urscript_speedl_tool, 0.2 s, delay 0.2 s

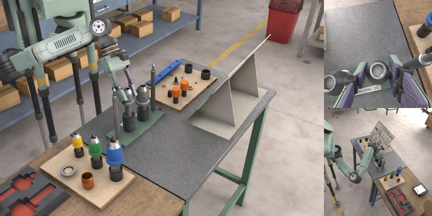R -109 660 996, 37 83 -41, -74 0 -67, 37. Base. Camera 1633, 1 59 81, 100 -2 0

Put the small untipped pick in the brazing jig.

speedl(in_tool([-0.015, 0.002, 0.020, 0.00, 0.00, 0.00]), a=5)
rq_move(255)
set_base([0.000, 0.000, 0.00])
